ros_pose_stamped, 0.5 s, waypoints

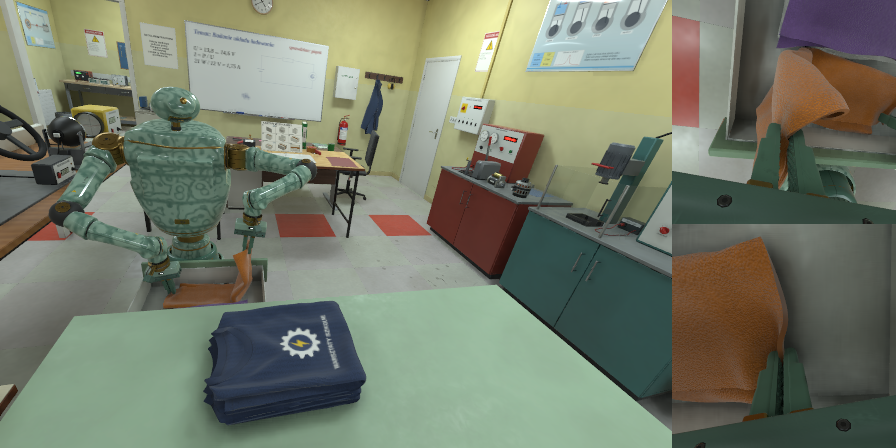R 406 -7 654, -5 19 -98, 0 -98 -19, 3. L 435 276 850, 0 -13 -99, -2 -99 13, 9. Base. Camera 1473 283 1459, -87 28 -41, 25 96 13
right_pose: {position: {x: 0.4058, y: -0.0070, z: 0.6537}, orientation: {x: -0.995, y: -0.002, z: 0.025, w: 0.098}}
right_gripper: {position: 0.0028}
left_pose: {position: {x: 0.4347, y: 0.2762, z: 0.8502}, orientation: {x: 0.998, y: -0.011, z: 0.001, w: 0.067}}
left_gripper: {position: 0.0089}
base: {forward: 0.0000, left: 0.0000, turn_left: 0.000}

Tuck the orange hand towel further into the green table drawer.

right_pose: {position: {x: 0.4053, y: -0.0044, z: 0.6538}, orientation: {x: -0.995, y: -0.002, z: 0.027, w: 0.099}}
right_gripper: {position: 0.0027}
left_pose: {position: {x: 0.4349, y: 0.2764, z: 0.8500}, orientation: {x: 0.998, y: -0.011, z: 0.001, w: 0.063}}
left_gripper: {position: 0.0048}
base: {forward: 0.0000, left: -0.0004, turn_left: 0.000}
